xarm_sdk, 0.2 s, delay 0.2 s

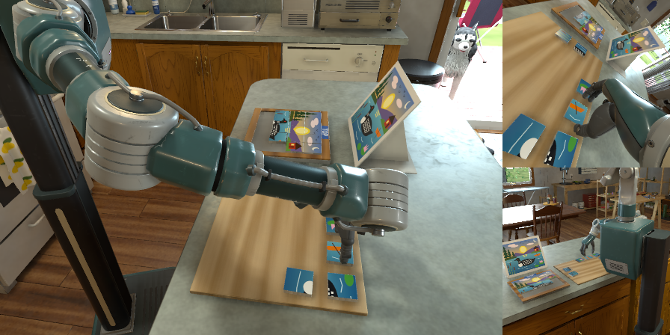R 535 -436 979, -1 0 -100, 38 92 0, 58, tips 15 10 125, 24 83 126, 7 83 125, -10 40 66, -22 39 60. Base. Camera 286 -835 1472, 15 80 -58, 98 -20 -2
arm.set_servo_cartesian([534.7, -435.9, 979.2, -179.8, -0.6, 157.5])
arm.set_gripper_position(513)
arm.move_thumb(14.8, 10.1, 124.7)
arm.move_index(24.2, 83.1, 125.7)
arm.move_middle(6.5, 83.1, 125.1)
arm.move_ring(-9.6, 40.1, 66.1)
arm.move_little(-21.6, 39.0, 59.6)
base.move(0.0, 0.0, 0.0)

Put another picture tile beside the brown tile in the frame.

arm.set_servo_cartesian([533.7, -434.0, 966.3, -179.7, -0.6, 157.5])
arm.set_gripper_position(512)
arm.move_thumb(14.7, 10.4, 124.7)
arm.move_index(24.1, 83.3, 125.7)
arm.move_middle(6.5, 83.2, 125.1)
arm.move_ring(-9.6, 40.2, 66.1)
arm.move_little(-21.5, 39.0, 59.7)
base.move(0.1, 0.0, 0.0)
